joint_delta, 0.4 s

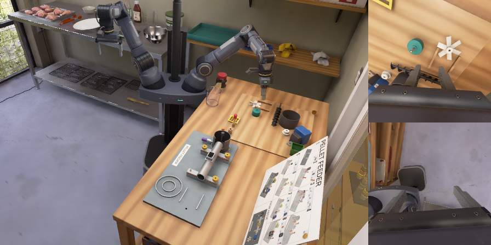R joints -34 -13 -26 89 -26 105 3, 296 -340 250, 0 0 -100, 0 -100 0, 110. L joints 93 28 86 84 -54 82 -104, 385 535 107, 12 14 -98, -99 9 -11, 41. Torso joints 586. Base. Camera 1693 136 910, -78 -2 -62, -7 100 5

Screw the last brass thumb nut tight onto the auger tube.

L499500499500500500500500 B482508500
